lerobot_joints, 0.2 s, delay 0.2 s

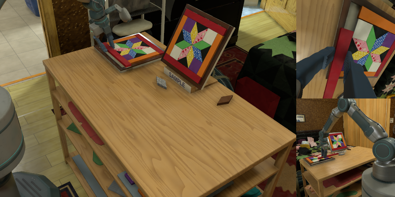R joints 4 39 91 -5 33 104, 699 -64 80, 28 -7 -96, 93 -25 29, 28. Torso joints 79. Base. Camera -248 -1127 840, 60 52 -61, 66 -75 2
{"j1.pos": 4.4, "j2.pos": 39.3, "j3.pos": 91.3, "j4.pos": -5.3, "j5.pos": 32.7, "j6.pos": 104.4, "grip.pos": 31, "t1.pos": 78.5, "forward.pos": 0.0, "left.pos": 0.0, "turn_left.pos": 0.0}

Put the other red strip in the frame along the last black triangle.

{"j1.pos": -1.5, "j2.pos": 44.4, "j3.pos": 84.7, "j4.pos": -7.3, "j5.pos": 34.2, "j6.pos": 112.0, "grip.pos": 26, "t1.pos": 78.6, "forward.pos": 0.0, "left.pos": 0.0, "turn_left.pos": 0.0}
